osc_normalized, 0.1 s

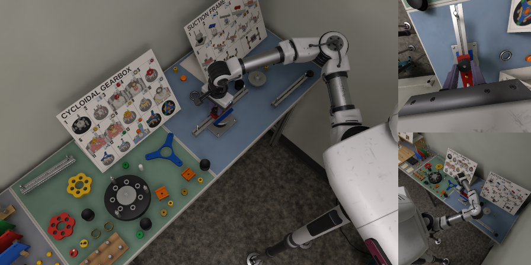R 646 248 149, 0 -1 -100, 90 44 0, 29. Base. Camera 80 569 1227, 41 -19 -89, -39 -92 1

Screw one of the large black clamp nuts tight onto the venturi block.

[0.000, 0.000, 0.000, 0.000, 0.000, 0.000, 0.20, 0.000, 0.000, 0.000]
